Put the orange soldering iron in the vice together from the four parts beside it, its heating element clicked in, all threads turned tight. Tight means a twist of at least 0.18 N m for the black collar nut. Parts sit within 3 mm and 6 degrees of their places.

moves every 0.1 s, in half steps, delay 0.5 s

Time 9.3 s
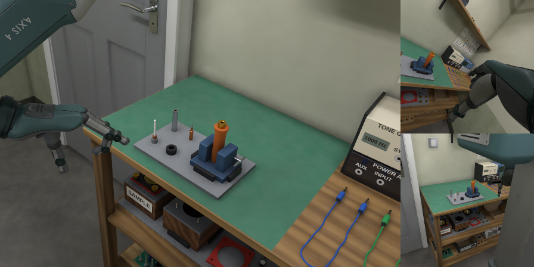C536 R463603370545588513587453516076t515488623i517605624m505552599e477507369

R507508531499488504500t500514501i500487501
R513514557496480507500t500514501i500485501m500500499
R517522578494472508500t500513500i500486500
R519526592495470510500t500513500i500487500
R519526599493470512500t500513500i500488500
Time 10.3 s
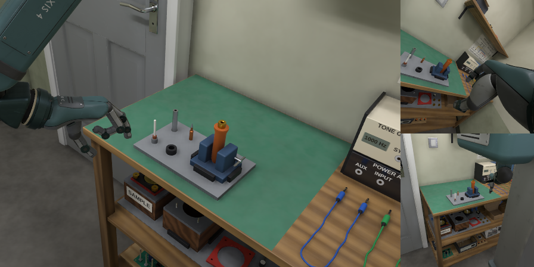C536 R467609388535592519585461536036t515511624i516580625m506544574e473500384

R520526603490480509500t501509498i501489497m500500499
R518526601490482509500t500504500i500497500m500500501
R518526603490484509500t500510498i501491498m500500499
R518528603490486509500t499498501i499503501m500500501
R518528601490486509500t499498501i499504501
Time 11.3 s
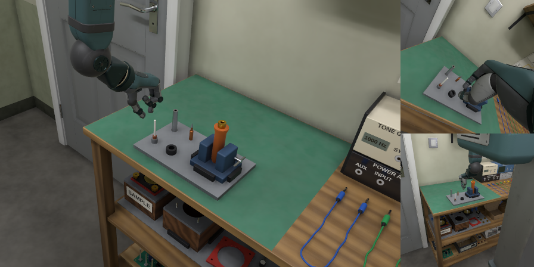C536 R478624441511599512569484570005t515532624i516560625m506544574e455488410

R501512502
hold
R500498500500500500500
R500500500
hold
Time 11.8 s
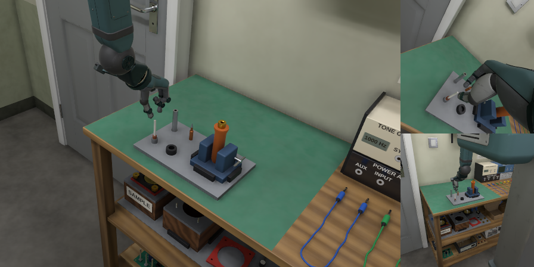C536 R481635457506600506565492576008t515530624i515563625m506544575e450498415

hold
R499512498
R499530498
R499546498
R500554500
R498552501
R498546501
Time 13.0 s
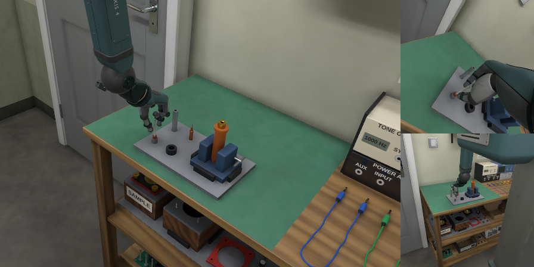C536 R481647457506600506565492576008t515530624i515563625m506544575e449511413

hold
Rt500505500i500496500
Rt500505500i500496500
Rt500505500i500496500
Rt500505500i501495500
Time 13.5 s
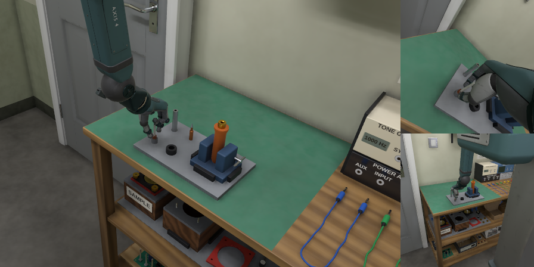C536 R481651457506600507565491576007t515531624i515563625m506544575e448515413

Rt500502499i500498499m500500499
Rt500506498i501494498m500500497
R500490500t501507497
R500470500t501508498i501493498m500500497
R502446499m500500497
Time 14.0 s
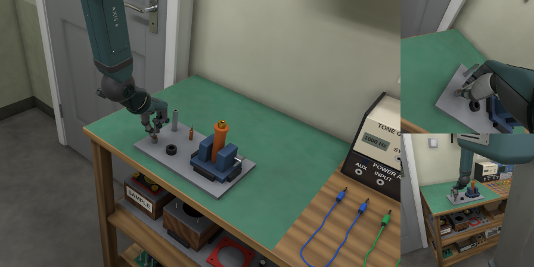C536 R481651457506600507565491576000t515538625i516557626m506544575e448516413

R503424497m500500497
R511406495500504500500m500500497
R522396489500506500500
R539396482500508500500m500500497
R555404473498512501500
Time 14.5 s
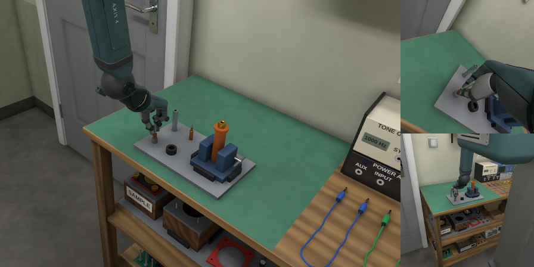C536 R481648457506600507565491576000t515540624i516556626m506544572e448513413

R571422464498516501500m500500497
R585440458500518500500
R597460454500520500500
R604476450500520500500
R602490449498520501500
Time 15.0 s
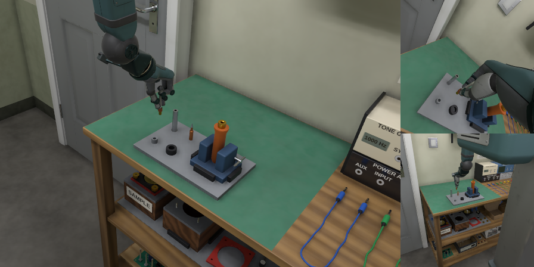C536 R486624455506600507567490573000t515540625i516556626m506544568e452488413

R598496450500518500500
R578508460500514500500
R547520476500508500500
R521522487
hold
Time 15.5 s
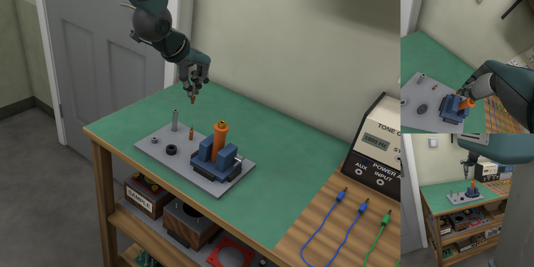C536 R508609444507600506578491561000t515540625i516556626m506544565e460477402

R501502498499500498500
hold
hold
hold
R499506498501502502500
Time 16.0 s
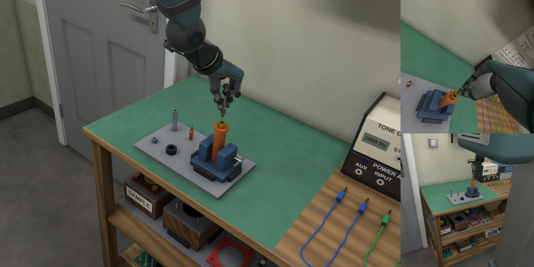C536 R524612436507600505585492553000t515540625i516556626m506544565e466482395

R499510498503504503500
R501512498503506503500
R502514499
R499516498501502502500
R498516499
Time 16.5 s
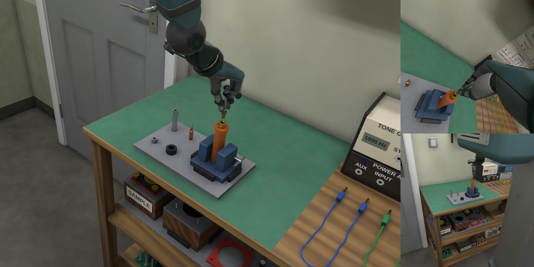C536 R524613435507600505585491553000t515540625i516556626m506544565e466483395

hold
hold
R500500500
hold
R500502500
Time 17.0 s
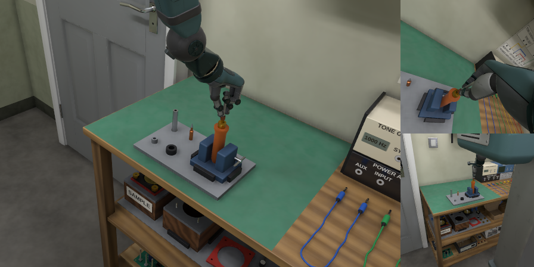C536 R524616435505600506586493550000t515540625i516556626m506544565e467486395

R500512500t501506498i501494498
R500524500t501505498i501495498m500500501
R500528500
R499530498500500500500t501504499i501496499m500500502
hold
Rt500504499m500500502
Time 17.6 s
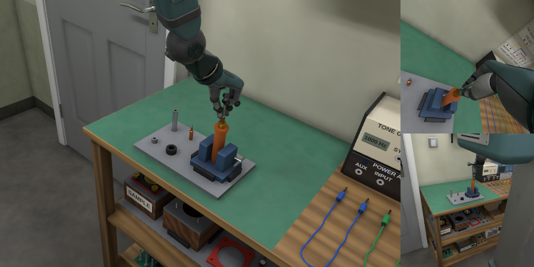C536 R524617435505600506586492550000t515540625i516556626m506544565e467487395

R500512500i500496499
R500498500
R500482500
R500466500m500500501
R500458500
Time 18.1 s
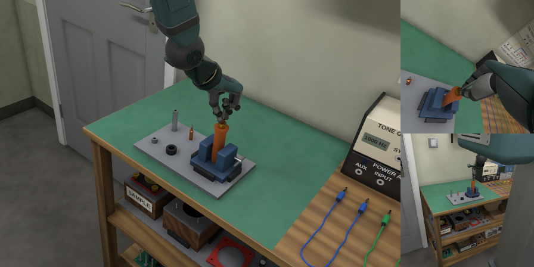C536 R524620435506600507586491550000t515540624i516556626m506544567e467491395

R500464500t501504499
R500480500
hold
hold
hold
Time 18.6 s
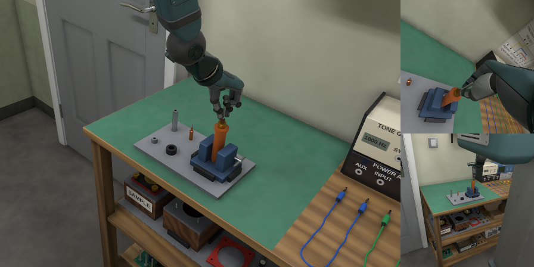C536 R524617435505600506586492550000t514539624i516557626m506544568e467487395

Rt501498500i500504501m500499504
Rt500482503i500519503m499501523
Rt499467502i502531502m498520545
Rt501461500i507539498m498552549
Rt501467497i506525498m501560531
Rt501478496i506517497
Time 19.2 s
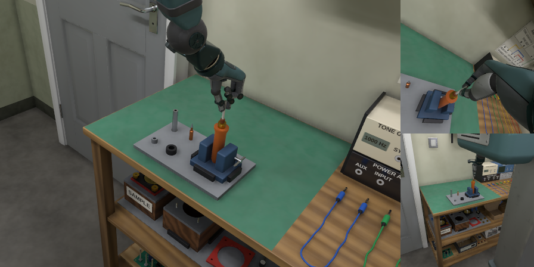C536 R524612435505600506586492550000t514539625i516557626m506544569e467482394

Ri503509498m502519500
hold
hold
hold
R499476502t500515501i500487501m500489500
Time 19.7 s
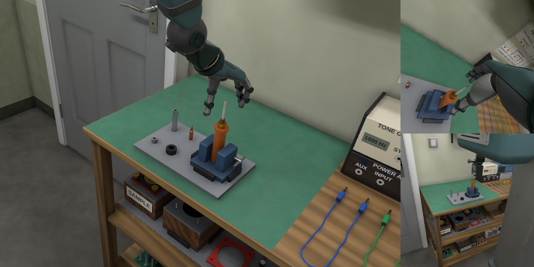C536 R524612435505600506586492550087t515495625i522599626m505596626e467482394

R494456508500498500500t500517501i500485501m500488500
R476456538499490502500t500514501i500487501m500489500
R456474569495482504500t500512500i500489500m500488500
R445498589493478504500t500513500i500489500m500488500
R444522592493478504500t500513500i500490500m500488500
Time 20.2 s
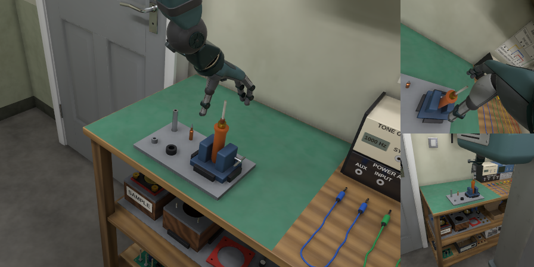C536 R524612435505600506586492550096t515488623i524605624m506606625e467482394

R447552582495480504500t500511500i500489500m500488500
R454574570497484503500t500509500i500488500m500488500
R467594550497490503500t500509500i500488500m500487500
R480606531498494501500t500502500i500493500m500494500
R490606516500496500500t500503500m500495500
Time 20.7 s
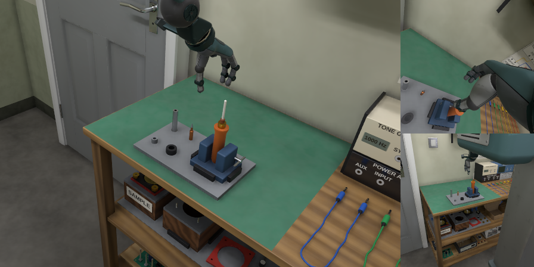C536 R515605450502600503579496561056t515513624i524582626m506585626e461476400

R495596506i500498499m500498499
R498574499t500508498i499495498m500495498
R499552498t500503499i500499499m500498499
R502526499t500507498i500498499m500497499
Rt500499501i500502501m500501501
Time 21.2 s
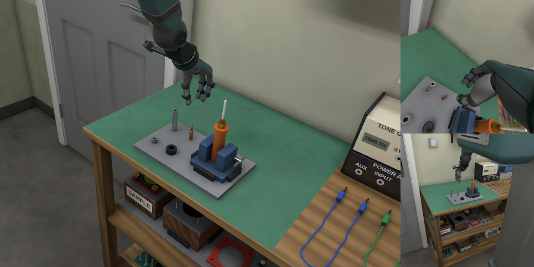C536 R507628463500600500572501569029t515524625i524567626m506569626e456497409

Rt500504499i500499500m500499500
Rt500496501i500502501m500502501
hold
hold
R500514500i500501500
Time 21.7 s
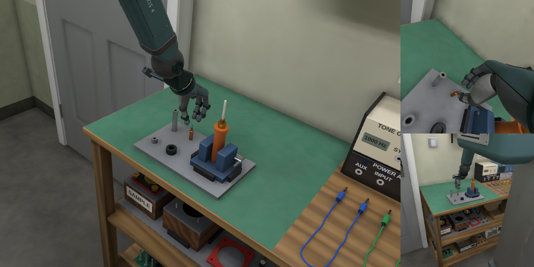C536 R507642464500600500572500569018t515531623i524564624m506565624e454516407

R500528500
R499538498
R502538499
R502534499
R500526500
R500514500
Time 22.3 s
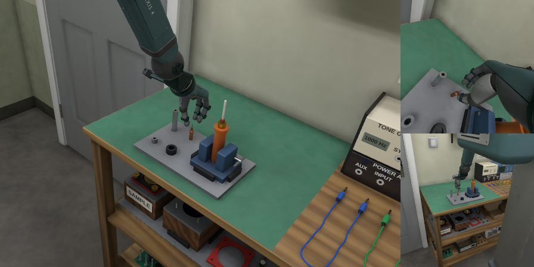C536 R507644464500600500572500569024t515527624i524566625m506567625e453517407

hold
hold
hold
Rt500504500i500496500m500495500
hold
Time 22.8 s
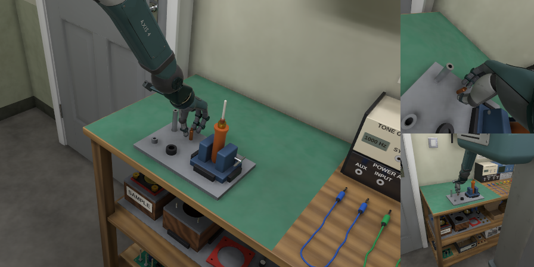C536 R507652464500600500572500569024t515527624i524566625m506567625e450529404

Rt500504500i500496500m500495500
Rt500504500i500495500m500495500
Rm500495500
Rt500504500i500495500m500495500
Rt500504500m500497500
Rt499504500
Rt500503499i500498499m500498499
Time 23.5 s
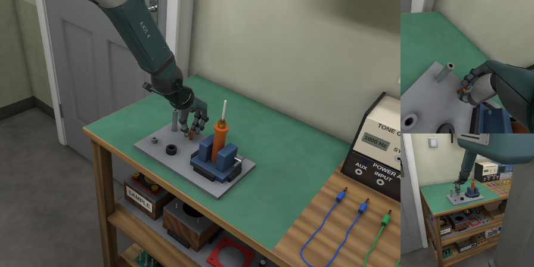C536 R507653464500600500572500569016t516531624i524562625m506562625e450530403

Rt500505498i499497499m500496498
R500492500
R500476500t501505499m500496499
R500456500i500497499
R500438500
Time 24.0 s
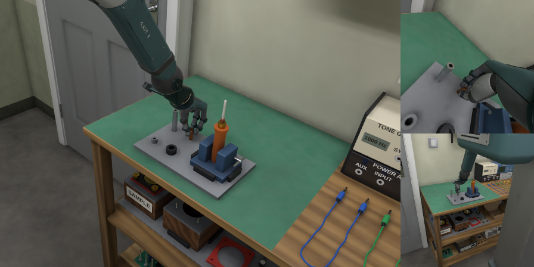C536 R507653464500600500572500569006t515536624i524557625m506556626e450530403

R500420500500500500500t500505498
R500406500
R500396500
R501392498
R504392493498502501500
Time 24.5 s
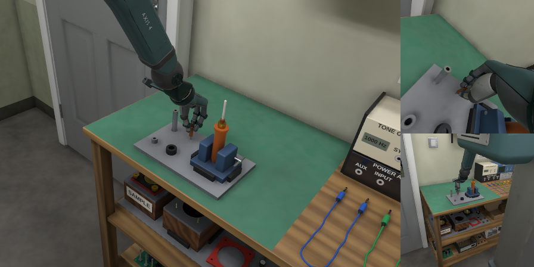C536 R507648464500600500572500569004t516537624i523556625m507555625e452523405

R509396483499504502500
R520404469498506501500
R532412453500510500500
R541430435500514500500
R548450423499516502500
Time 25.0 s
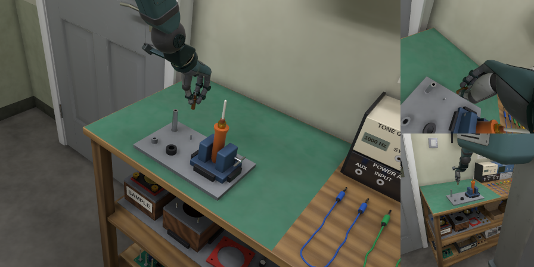C536 R507623464501600501572499569003t516537624i524555625m507554625e456495409

R553470418499518502500
R555484419500518500500
R543502435500514500500
R525518459500508500500
R513522480
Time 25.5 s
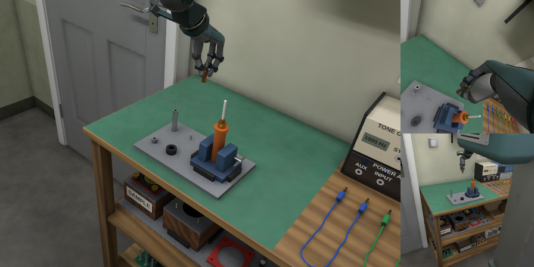C536 R513599454501600501577499564003t516537624i524555625m507554625e458471403

hold
hold
R499500498500500500500
hold
hold
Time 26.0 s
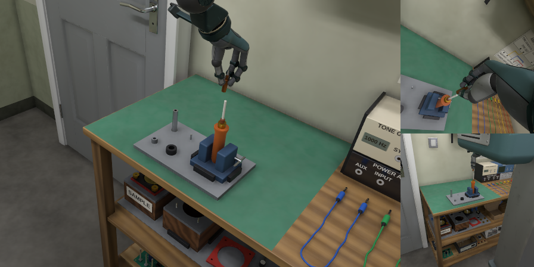C536 R523597436500600501585500553003t516537624i524555625m507554625e463468394

hold
R500502500499498498500
R500506500500496494500
R500506500500494492500
R500506500500494494500
R500506500500494494500
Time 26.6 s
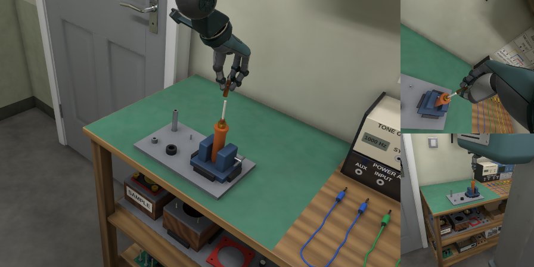C536 R524598435500600500585500553003t516537624i524555625m507554625e464470393

R498508501500496494500
R500512500501496496500
R500518500499498498500
R500524500
R500528500
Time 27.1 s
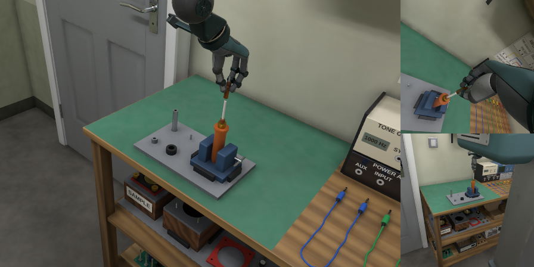C536 R524600435505600500583496556003t516537624i524555625m507554625e464471394

R500528500
R500522500
R499514498
R500504500
R500500500
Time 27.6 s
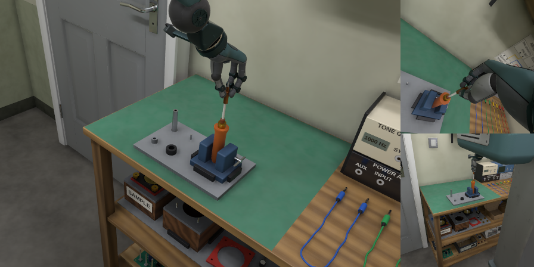C536 R524604435508600500581493558003t516537624i524555625m507554625e465474394

hold
hold
Rt500503500i499498500
Rt500501500i500499500m500499500
Rt500499500i500501500m500501500
